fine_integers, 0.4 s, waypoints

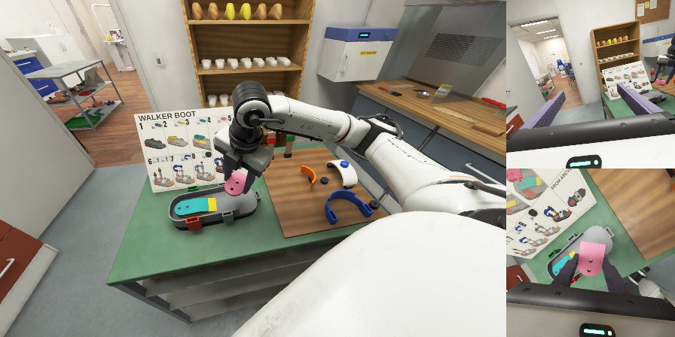R 446 -203 163, 27 2 -96, -89 -39 -25, 57. L 364 392 361, 85 -52 -7, -52 -85 -6, 128. Base. Head -35 42. Camera 139 -48 524, 61 -42 -67, -57 -82 0
44552,-20344,16290,-24676,16341,-3216,5692,36370,39249,36058,19924,-6176,18855,12800,0,0,0,-6061,7300

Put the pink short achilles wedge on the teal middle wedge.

50811,-10846,12757,-20267,21989,-1115,4730,36365,39256,36040,19919,-6163,18875,12800,-11,0,2,-6032,7303
